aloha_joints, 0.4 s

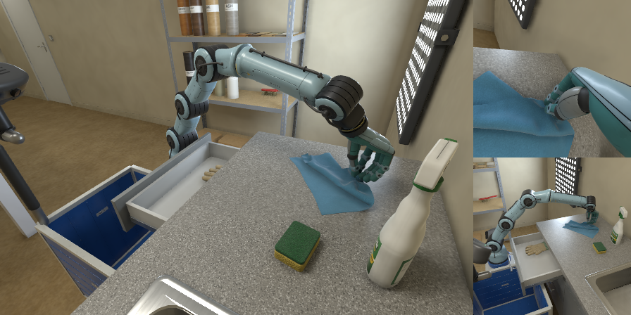R joints 108 34 2 65 35 63 -69, 107 -787 196, 0 1 -100, 63 -77 0, 0, tips 18 48 148, 26 61 150, 3 56 148, -15 57 145, -33 60 130. Camera -535 -755 594, 74 42 -52, 47 -88 -4
[1.892, 0.586, 0.029, 1.127, 0.605, 1.107, -1.204, 0.00, 0.018, 0.048, 0.148, 0.026, 0.061, 0.150, 0.003, 0.056, 0.148, -0.015, 0.057, 0.145, -0.033, 0.060, 0.130]

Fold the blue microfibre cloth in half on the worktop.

[1.903, 0.581, 0.031, 1.129, 0.623, 1.117, -1.268, 0.00, 0.023, 0.088, 0.128, 0.022, 0.037, 0.139, 0.006, 0.046, 0.143, -0.015, 0.057, 0.145, -0.033, 0.060, 0.130]
